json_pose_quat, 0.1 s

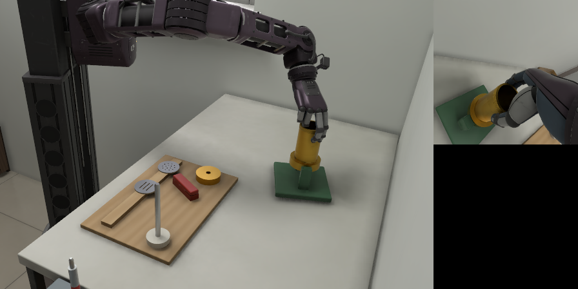R 584 -375 147, 0 0 -100, 29 -96 0, 47, tips 12 11 104, 20 70 105, 5 70 105, -8 36 47, -18 35 43. Base. Camera 336 -1200 569, 4 87 -49, 100 -1 6
{"arm": {"position": [0.584, -0.375, 0.147], "rotation": [0.001, 0.989, 0.148, -0.002], "gripper": 0.047, "thumb": [0.012, 0.011, 0.104], "index": [0.020, 0.070, 0.105], "middle": [0.005, 0.070, 0.105], "ring": [-0.008, 0.036, 0.047], "little": [-0.018, 0.035, 0.043]}, "base": [0.000, 0.000, 0.000]}

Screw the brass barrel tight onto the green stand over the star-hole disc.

{"arm": {"position": [0.583, -0.375, 0.148], "rotation": [0.000, 0.989, 0.147, -0.002], "gripper": 0.045, "thumb": [0.013, 0.010, 0.104], "index": [0.020, 0.071, 0.105], "middle": [0.005, 0.071, 0.105], "ring": [-0.009, 0.035, 0.047]}}
